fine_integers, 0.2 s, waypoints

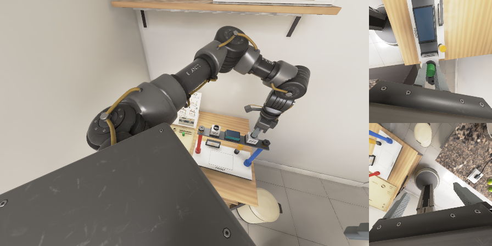R 352 -160 536, 0 0 -100, 0 -100 0, 110. L 588 189 342, 0 -1 -100, 93 37 0, 19. Base. Head 58 49. Camera 93 66 835, 35 56 -75, 85 -53 0
35211,-16012,53610,-31404,-2,13,11000,58786,18875,34200,17653,25938,-88,1936,0,0,0,10082,8483

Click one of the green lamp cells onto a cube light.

35160,-16016,53592,-31404,-4,7,11000,58706,18812,33851,17654,25936,-81,3536,-7,17,-2,10065,8487
